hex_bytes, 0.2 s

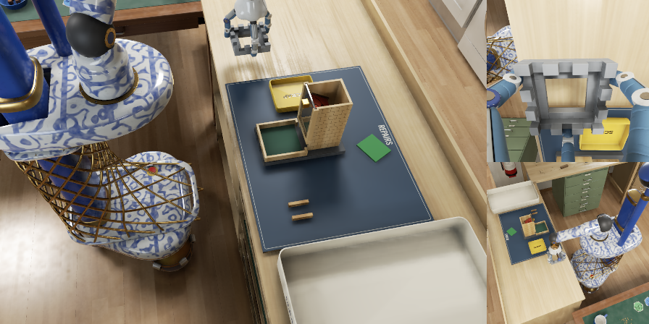R 25 827 964, 0 100 0, 94 0 -33, 109, tips 0 -69 147, 55 31 147, -48 28 148. Base. Camera 1769, 1 84 54, 100 -1 0

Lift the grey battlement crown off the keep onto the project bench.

8347C99CC80080080056280080080080A7F07F57F17F77FD800800800
